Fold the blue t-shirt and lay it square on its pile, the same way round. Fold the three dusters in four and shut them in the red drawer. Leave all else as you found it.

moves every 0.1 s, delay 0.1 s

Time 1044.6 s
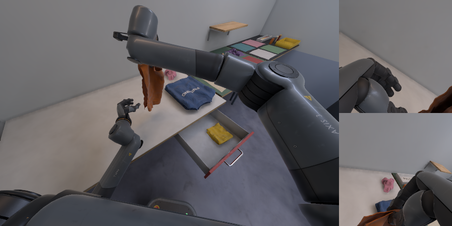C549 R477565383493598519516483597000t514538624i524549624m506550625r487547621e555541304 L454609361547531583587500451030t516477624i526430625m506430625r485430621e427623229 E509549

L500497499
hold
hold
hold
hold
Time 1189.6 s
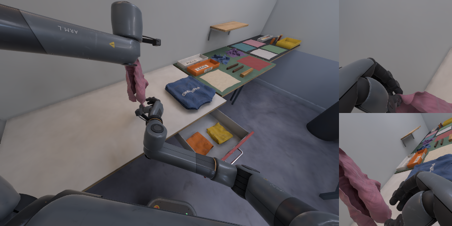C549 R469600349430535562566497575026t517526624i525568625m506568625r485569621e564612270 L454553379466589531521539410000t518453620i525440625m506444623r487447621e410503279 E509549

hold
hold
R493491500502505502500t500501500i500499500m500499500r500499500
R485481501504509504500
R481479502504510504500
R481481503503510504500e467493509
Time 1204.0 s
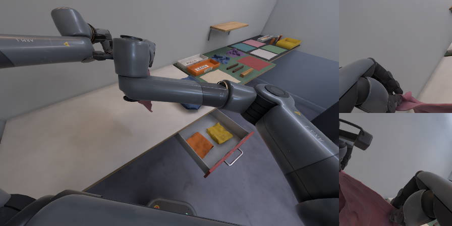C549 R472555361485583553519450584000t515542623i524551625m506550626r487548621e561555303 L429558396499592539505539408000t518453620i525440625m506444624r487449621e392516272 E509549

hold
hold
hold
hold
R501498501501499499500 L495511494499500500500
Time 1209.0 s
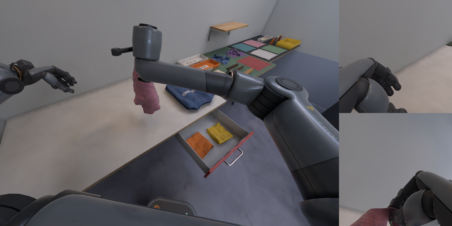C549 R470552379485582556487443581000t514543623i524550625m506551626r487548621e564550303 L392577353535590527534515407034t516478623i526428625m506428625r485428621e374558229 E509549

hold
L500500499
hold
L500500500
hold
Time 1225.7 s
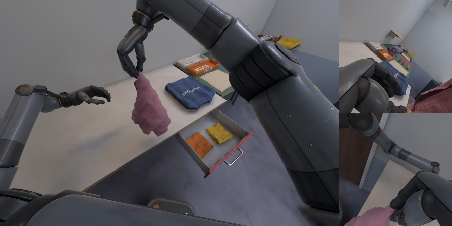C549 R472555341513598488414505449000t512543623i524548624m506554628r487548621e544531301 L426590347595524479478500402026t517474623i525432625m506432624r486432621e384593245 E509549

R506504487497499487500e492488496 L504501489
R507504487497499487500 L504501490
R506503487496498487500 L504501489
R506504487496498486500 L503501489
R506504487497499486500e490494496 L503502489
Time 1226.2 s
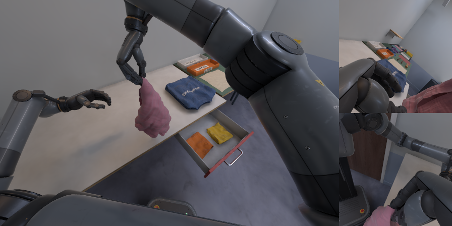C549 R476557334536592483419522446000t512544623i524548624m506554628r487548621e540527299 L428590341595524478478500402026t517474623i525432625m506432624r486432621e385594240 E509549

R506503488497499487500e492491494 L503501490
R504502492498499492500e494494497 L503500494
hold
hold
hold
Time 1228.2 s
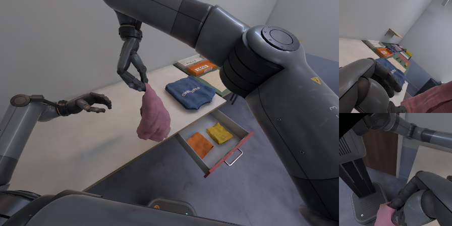C549 R479558329552583481425534443000t512544623i524548624m506554628r487548621e536525298 L430591337595524478478500403026t517474623i525432625m506432624r486432621e386595235 E509549

hold
hold
hold
hold
hold
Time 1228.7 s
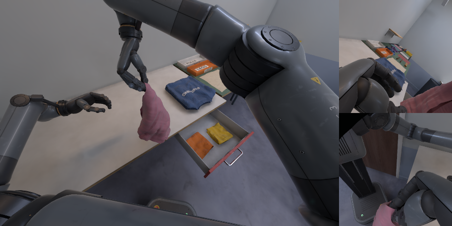C549 R479558329552583481425534443000t512544623i524548624m506554628r487548621e536525298 L429591337595524478478500403026t517474623i525432625m506432624r486432621e386595236 E509549

hold
hold
hold
hold
hold
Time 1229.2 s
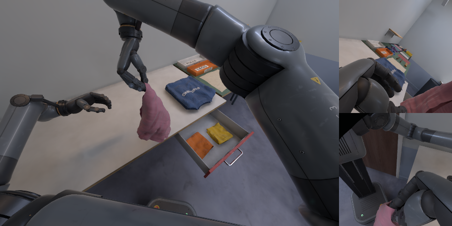C549 R479558329552583481425534443000t512544623i524548624m506554628r487548621e536525298 L429591337595524478478500403026t517474623i525432625m506432624r486432621e386595236 E509549

hold
hold
hold
hold
hold
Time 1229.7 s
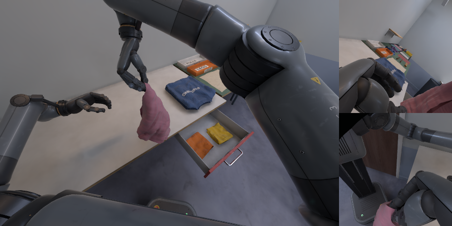C549 R479558329552583481425534443000t512544623i524548624m506554628r487548621e536525298 L429591337595524478478500403026t517474623i525432625m506432624r486432621e386595236 E509549

hold
hold
hold
hold
hold
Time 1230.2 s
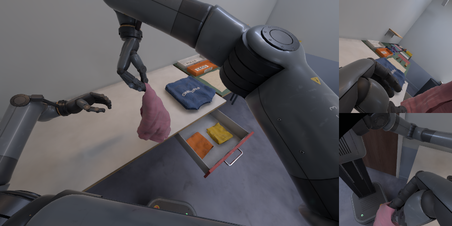C549 R479558329552583481425534443000t512544623i524548624m506554628r487548621e536525298 L429591337595524478478500403026t517474623i525432625m506432624r486432621e386595236 E509549

hold
hold
hold
hold
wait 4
R499497504503499506500 L492502499500496501500
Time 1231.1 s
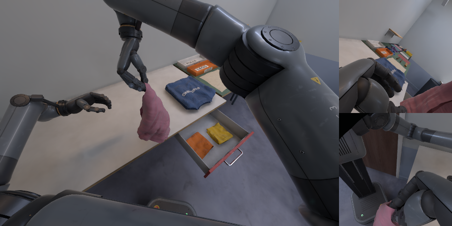C549 R479558329552583481425534443000t512544623i524548624m506554628r487548621e536525298 L429591337595524478478500403026t517474623i525432625m506432624r486432621e386595236 E509549

R497495508505499513500 L484503499500492502500
R497495509506499516500 L482503499500491502500
R498496509506499516500 L484503499500491502500
R498495510506498516500 L484503499500491502500
R498496510506498515500e521501502 L484503499500491502500
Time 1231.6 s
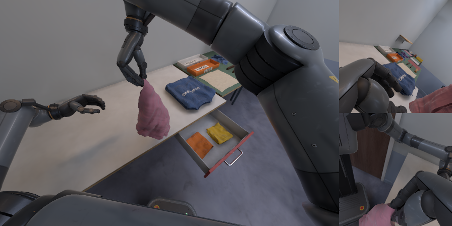C549 R477557333531594490420520444000t512544623i524548624m506554628r487548621e544525300 L421593337596527492492500400026t517474623i525432625m506432624r486432621e386594230 E509549

R497496509506499515500e521502502 L485503499500490502500
R498496509506499515500e521505502 L486503499500490502500e501496484
R498496509506498516500e521508502 L488502498501491502500e501496485
R498497509506499516500e521509502 L489502499500491502500
R498498509507501514500 L490503499500491501500
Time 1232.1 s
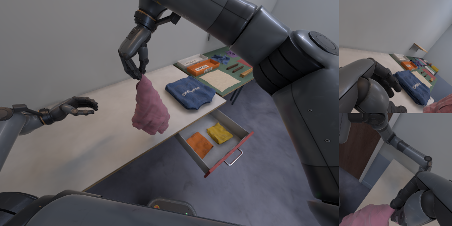C549 R474555339503600501418503443000t512544623i524548624m506554628r487548621e555527301 L413594337595531509510500400026t517474623i525432625m506432624r486432621e387593222 E509549

R498497509508502513500 L490503499500491501500
R497497508508503513500 L490503499500491502500
R497498508508504513500 L491503499499491502500
R497498508509504513500 L492503499499490501500
R498498508509503513500 L492502499499490501500
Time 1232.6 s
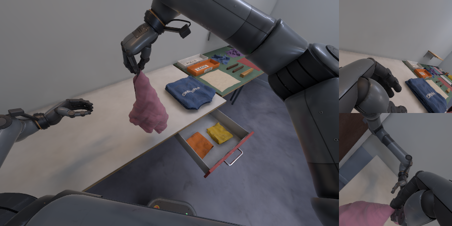C549 R472554344479596516416491447000t512544623i524548624m506554628r487548621e567532301 L408596337591533525526500404026t517474623i525432625m506432624r486432621e389591215 E509549

R498498508508503512500e520509496 L492502499500491501500
R498498508508504512500 L493503499500491501500
R497498508509504513500 L494503499499491502500
R497499508509503513500 L494503499499491502500
R497499508508503513500 L495503499499490502500e499487488
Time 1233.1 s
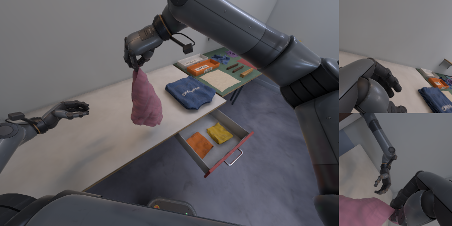C549 R469552349459585533416479450000t512544623i524548624m506554628r487548621e577538300 L404597337584536540543500410026t517474623i525432625m506432624r486432621e390588208 E509549

R497500507508503512500 L496503499500491501500e499486488
R498500504505502507500 L498501499500495500500e499491493
L499500500500498500500e500498498
R500500500
hold
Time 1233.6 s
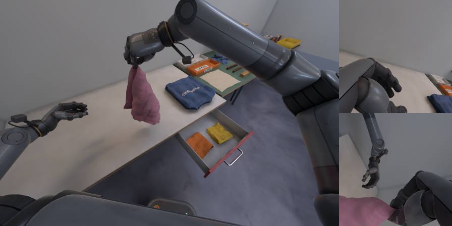C549 R468552352450576542418473451000t512544623i524548624m506554628r487548621e582544299 L402598337579538548552500414026t517474623i525432625m506432624r486432621e389583204 E509549

hold
hold
hold
R500500500
hold
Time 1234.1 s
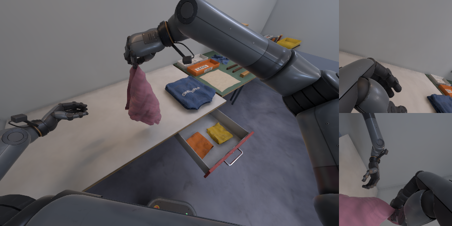C549 R468552352450576541418473451000t512544623i524548624m506554628r487548621e582544299 L402598337579537548552500414026t517474623i525432625m506432624r486432621e390583204 E509549

hold
hold
hold
R500500500
hold
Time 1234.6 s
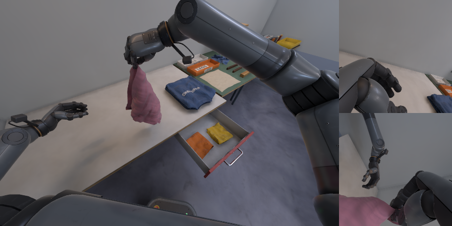C549 R468552352450576541418473451000t512544623i524548624m506554628r487548621e582544299 L402598337579537548552500414026t517474623i525432625m506432624r486432621e390583204 E509549

hold
hold
hold
hold
hold
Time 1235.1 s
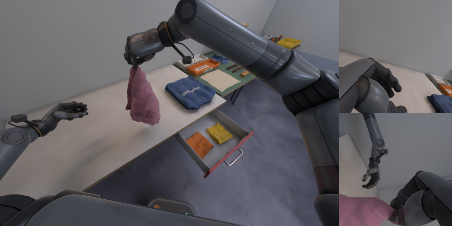C549 R468552352450576541418473451000t512544623i524548624m506554628r487548621e582544299 L402598337579537548552500414026t517474623i525432625m506432624r486432621e390583204 E509549

hold
hold
hold
hold
hold
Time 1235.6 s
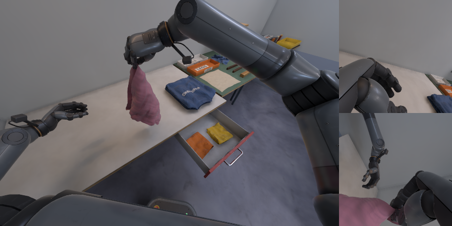C549 R468552352450576541418473451000t512544623i524548624m506554628r487548621e582544299 L402598337579537548552500414026t517474623i525432625m506432624r486432621e390583204 E509549

hold
hold
hold
hold
hold
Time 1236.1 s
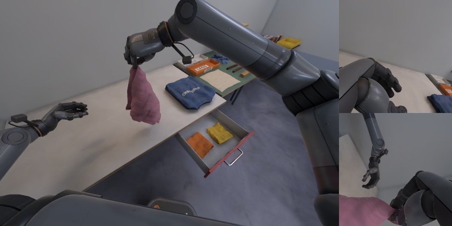C549 R468552352450576541418473451000t512544623i524548624m506554628r487548621e582544299 L402598337579537548552500414026t517474623i525432625m506432624r486432621e390583204 E509549

hold
hold
hold
hold
hold
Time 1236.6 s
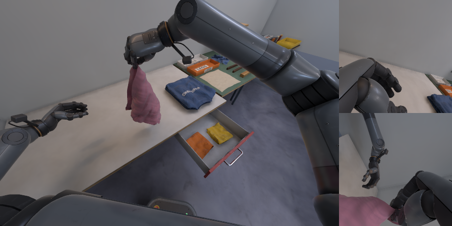C549 R468552352450576541418473451000t512544623i524548624m506554628r487548621e582544299 L402598337579537548552500414026t517474623i525432625m506432624r486432621e390583204 E509549

hold
hold
hold
hold
hold
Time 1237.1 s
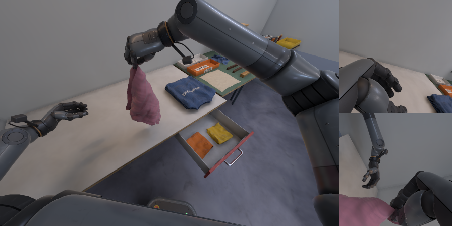C549 R468552352450576541418473451000t512544623i524548624m506554628r487548621e582544299 L402598337579537548552500414026t517474623i525432625m506432624r486432621e390583204 E509549

hold
hold
hold
L517503505t500498500i500502500m500502500r500502500
L533506510t500495499i500503499m500501500
